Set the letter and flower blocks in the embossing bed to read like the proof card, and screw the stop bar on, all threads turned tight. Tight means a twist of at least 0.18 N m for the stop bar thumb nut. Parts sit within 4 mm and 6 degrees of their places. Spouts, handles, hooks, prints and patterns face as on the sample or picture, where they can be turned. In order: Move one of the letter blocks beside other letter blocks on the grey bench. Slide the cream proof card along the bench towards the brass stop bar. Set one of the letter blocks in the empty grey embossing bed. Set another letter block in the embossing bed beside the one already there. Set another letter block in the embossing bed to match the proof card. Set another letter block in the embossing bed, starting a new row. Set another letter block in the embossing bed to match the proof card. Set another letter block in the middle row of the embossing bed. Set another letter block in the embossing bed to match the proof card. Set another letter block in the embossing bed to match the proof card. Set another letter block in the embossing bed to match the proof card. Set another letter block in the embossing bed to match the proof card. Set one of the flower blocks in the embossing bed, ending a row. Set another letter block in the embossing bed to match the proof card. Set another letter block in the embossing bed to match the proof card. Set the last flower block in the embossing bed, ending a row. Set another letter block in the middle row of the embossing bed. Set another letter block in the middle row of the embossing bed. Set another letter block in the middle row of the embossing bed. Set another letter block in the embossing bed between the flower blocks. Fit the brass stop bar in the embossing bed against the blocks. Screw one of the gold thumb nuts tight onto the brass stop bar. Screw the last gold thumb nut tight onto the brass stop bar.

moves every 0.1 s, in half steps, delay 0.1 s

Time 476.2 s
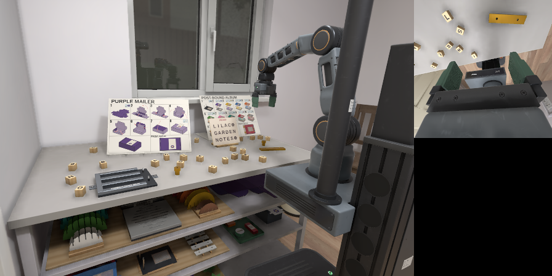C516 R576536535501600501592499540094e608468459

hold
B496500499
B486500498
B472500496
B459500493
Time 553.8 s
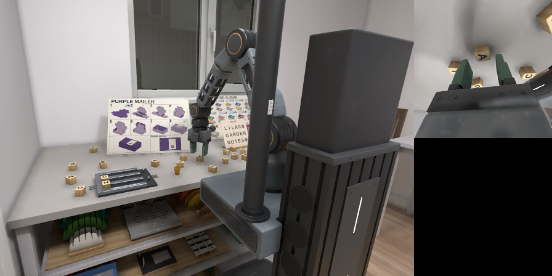C516 R496588494500600499589500454048e531475450

hold
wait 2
R500492500
R500486500
R497478496500498500500
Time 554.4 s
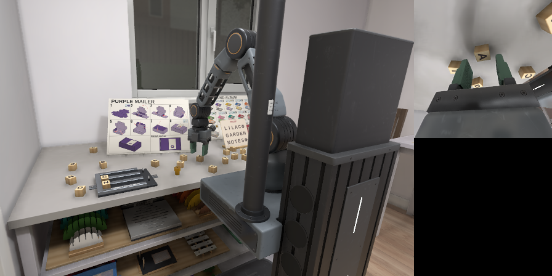C516 R495587494500600499589500455048e531475450

R495476493500494500460
R484482483500482500460
R472490471500470500460
R456494452502452501500
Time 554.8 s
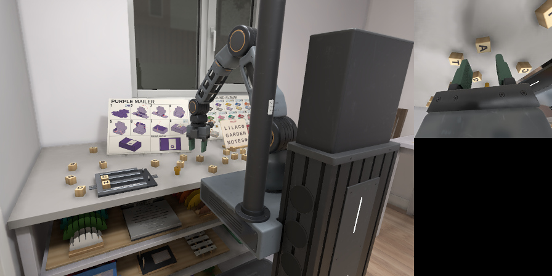C516 R493583492500600499593500463048e532473447

R445496440502438501462
R436498431500428500500
R429498426500424500500
R429498421499422502500
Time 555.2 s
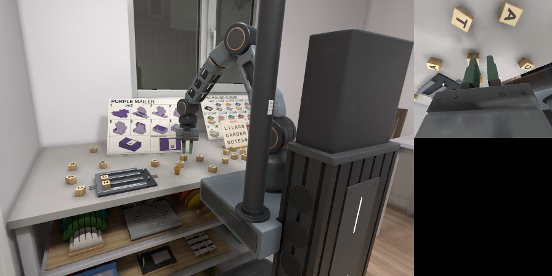C516 R481582479500600500600500507013e529473442

R427498421499420502500
R428498423499420502500
R426496422499420502500
R429496421500420500500
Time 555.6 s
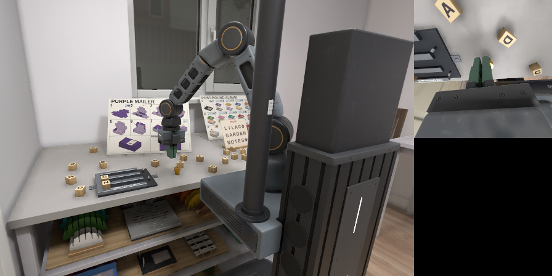C516 R466582462499600500579500561003e523474436

R428498423500422500500
R426498422499420502500
R426498422497420501500
R429496421497420501500
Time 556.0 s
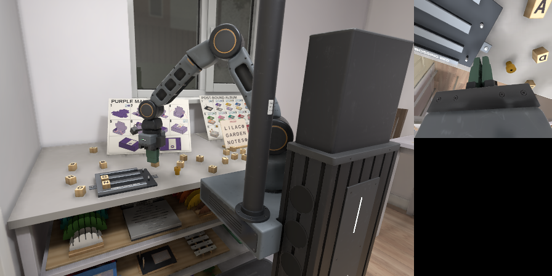C516 R451581446500600500532500595003e515477431

R430498424500422500500
R433500428499426502500
R438502435499434502500
R452508448499446502500
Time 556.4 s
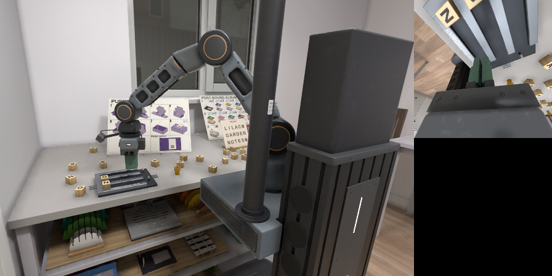C516 R438581432500600500484500599003e506482425

R465512463500460500500
R479516479500476500500
R489516490499490502500
R497514496499496502500
